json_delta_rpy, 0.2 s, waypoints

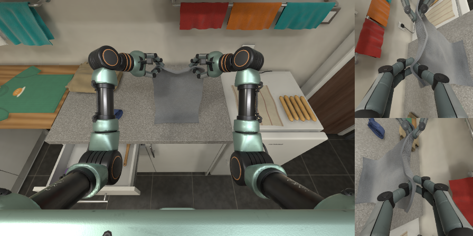R 669 -70 480, 57 61 -55, 69 0 72, 0, tips 0 -8 147, 12 6 148, -12 6 147. L 669 75 482, 57 -61 -55, -69 0 -72, 0, tips 0 6 147, 12 -7 148, -12 -8 147. Base. Head 0 56. Camera 127 0 911, 55 0 -83, 0 -100 0

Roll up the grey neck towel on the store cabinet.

{"right": {"position": {"x": 3.6, "y": 0.0, "z": -2.3}, "rotation": {"roll": -0.3, "pitch": 0.2, "yaw": -0.3}, "thumb": {"thumb_x": 0.0, "thumb_y": 19.7, "thumb_z": -9.6}, "index": {"index_x": 0.0, "index_y": -16.6, "index_z": -7.8}, "middle": {"middle_x": 0.0, "middle_y": -13.6, "middle_z": -6.4}}, "left": {"position": {"x": 3.6, "y": 0.1, "z": -2.3}, "rotation": {"roll": 0.4, "pitch": -0.1, "yaw": 0.3}, "thumb": {"thumb_x": 0.0, "thumb_y": -19.0, "thumb_z": -10.2}, "index": {"index_x": 0.0, "index_y": 14.8, "index_z": -6.9}, "middle": {"middle_x": 0.0, "middle_y": 14.2, "middle_z": -6.3}}, "base": {"forward": 0.1, "left": 0.0, "turn_left": 0.0}}
